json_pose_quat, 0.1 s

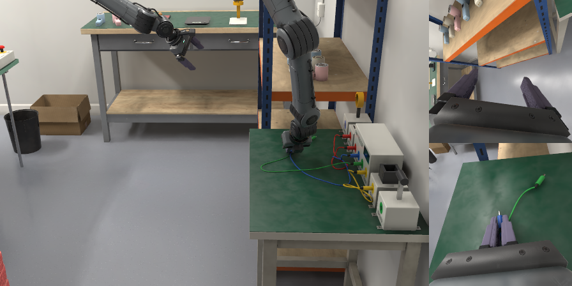R 262 -258 21, 35 61 -71, 87 -49 1, 11. L 213 269 257, 71 0 -71, -66 -36 -66, 94. Base. Camera -935 -1464 833, 53 74 -42, 81 -59 -2
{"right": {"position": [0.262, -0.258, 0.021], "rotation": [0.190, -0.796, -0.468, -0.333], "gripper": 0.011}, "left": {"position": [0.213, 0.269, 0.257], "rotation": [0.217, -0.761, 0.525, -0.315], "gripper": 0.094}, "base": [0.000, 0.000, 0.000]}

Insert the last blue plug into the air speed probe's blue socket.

{"right": {"position": [0.259, -0.256, 0.018], "rotation": [0.193, -0.798, -0.468, -0.328], "gripper": 0.000}, "left": {"position": [0.212, 0.269, 0.258], "rotation": [0.217, -0.761, 0.525, -0.314]}}
